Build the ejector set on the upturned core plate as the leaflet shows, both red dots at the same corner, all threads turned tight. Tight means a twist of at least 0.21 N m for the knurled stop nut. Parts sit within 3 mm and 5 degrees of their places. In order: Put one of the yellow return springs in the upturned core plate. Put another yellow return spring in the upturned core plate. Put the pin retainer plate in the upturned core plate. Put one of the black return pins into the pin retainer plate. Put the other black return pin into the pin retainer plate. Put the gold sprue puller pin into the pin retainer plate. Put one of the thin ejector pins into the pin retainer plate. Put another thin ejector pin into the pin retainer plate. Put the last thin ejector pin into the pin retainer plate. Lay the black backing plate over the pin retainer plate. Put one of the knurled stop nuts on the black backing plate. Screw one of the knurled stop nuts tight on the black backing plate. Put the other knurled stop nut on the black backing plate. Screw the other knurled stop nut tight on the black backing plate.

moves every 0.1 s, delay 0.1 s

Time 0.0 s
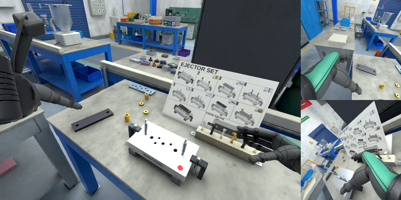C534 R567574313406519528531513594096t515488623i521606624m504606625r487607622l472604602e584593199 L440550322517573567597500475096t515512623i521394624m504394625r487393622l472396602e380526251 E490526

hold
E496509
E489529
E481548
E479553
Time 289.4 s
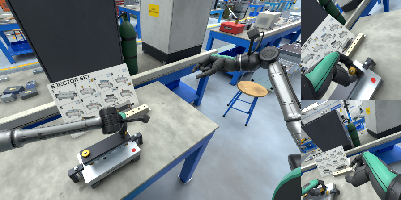C540 R547565373417555486484500599016t515525624i515568625m506544574r490540566l478539560e595580281 L470622342500600499496499400020t516474624i524438625m506438625r491460562l479461555e399552272 E485539

L502500498500540499500t500485496i499509497m500507497r500500497l500500498e485485491
L501500498500536499500t501484496i499510497m500508497l500500498
L501500498500532499500r500500497l500499498
L501500498500529499500r499499498
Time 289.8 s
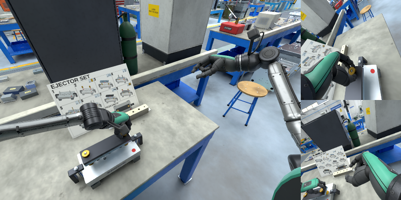C540 R547565373417555486484500599016t515525624i515568625m506544574r490540566l478539560e594580281 L470622341500600500445500417019t515473624i524439625m506438625r491460559l479461553e394546270 E485539

L501500498499527499500
L501500498499526499500i498509497m500509496r500499499l500499499
L502500498500527499500
L502500498500529499500
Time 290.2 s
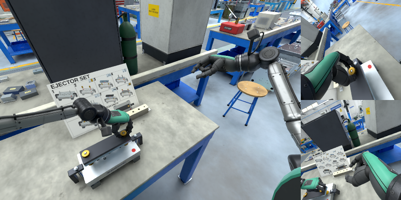C540 R547565373417555486484500599016t515525624i515568625m506544574r490540566l478539560e594580281 L470622341500600500417500445019t515473624i524439625m506439625r490459557l479459552e395546271 E485539

L501499498500532499500m500508497r499499499l500499499
L501499498500535499500
L501499498500540500500e525511516
L501499498500544500500r500498499
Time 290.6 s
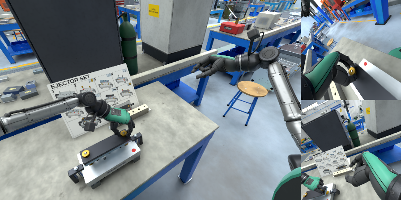C540 R547565373417555486484500599016t515525624i515568625m506544574r490540566l478539560e595580281 L470622341501600500400501502019t515473624i524439625m506439625r490458556l478458551e403553275 E485539

L501499498500548500500
L501499498500546500500
L501498498500529500500e531497515
L501498498500511500500
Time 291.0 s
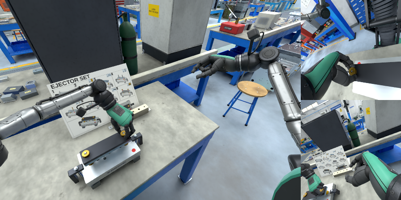C540 R547565373417555486484500599016t515525624i515568625m506544574r490540566l478539560e594580280 L471622340501600500414501551020t516474625i524440625m506440625r490457556l478458551e418554283 E485539

hold
hold
L500499499500498501500t500487497i499506498m500504498
L501499499500495501500t500496499i500502499m500502499
